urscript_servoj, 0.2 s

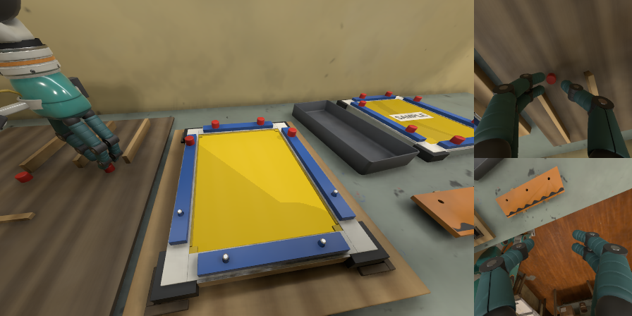R joints 87 108 -82 120 -76 79 -61, 334 -428 204, 0 0 -100, 1 -100 0, 60, tips 0 -39 145, 12 38 146, -12 38 146. L joints 53 81 -61 118 80 -74 -47, 365 328 45, 0 -1 -100, 12 99 -1, 25, tips 0 21 145, 12 -20 147, -12 -21 147. Torso joints 483. Base. Head 12 41. Camera 190 17 246, 74 15 -66, 20 -98 0
servoj([1.5210, 1.8909, -1.4349, 2.0877, -1.3335, 1.3817, -1.0680]) # right
rq_move(135) # right
set_thumb([0.000, -0.039, 0.145]) # right
set_index([0.012, 0.038, 0.146]) # right
set_middle([-0.012, 0.038, 0.146]) # right
servoj([0.9328, 1.4167, -1.0698, 2.0605, 1.3961, -1.2943, -0.8183]) # left
rq_move(205) # left
set_thumb([0.000, 0.021, 0.145]) # left
set_index([0.012, -0.020, 0.147]) # left
set_middle([-0.012, -0.021, 0.147]) # left
set_torso([0.483])
set_base([0.000, 0.000, 0.0000])
set_head([0.2011, 0.7220])

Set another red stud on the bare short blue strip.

rq_move(134) # right
set_index([0.012, 0.038, 0.147]) # right
set_middle([-0.012, 0.038, 0.147]) # right
servoj([0.9148, 1.3979, -1.0822, 2.0447, 1.3690, -1.2763, -0.8178]) # left
set_thumb([0.000, 0.022, 0.146]) # left
set_middle([-0.012, -0.021, 0.146]) # left
set_head([0.2013, 0.7206])
